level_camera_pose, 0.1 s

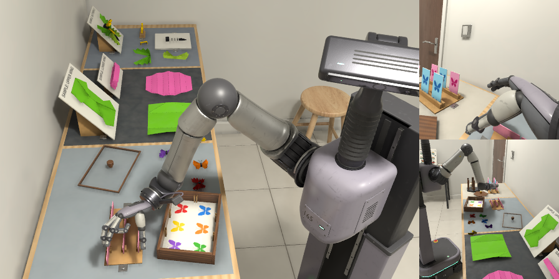R -185 867 670, -12 66 -75, -90 -38 -19, 80, tips 13 -8 104, 20 84 105, 5 86 105, -9 34 55. Base. Camera 982, 2 62 78, 100 -3 0
R454717418488566425410462481080t500500500i500500500m500500500r500500500 B500500500

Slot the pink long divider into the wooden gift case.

R451718421483577438409463481058t500512500i500488500m500488500
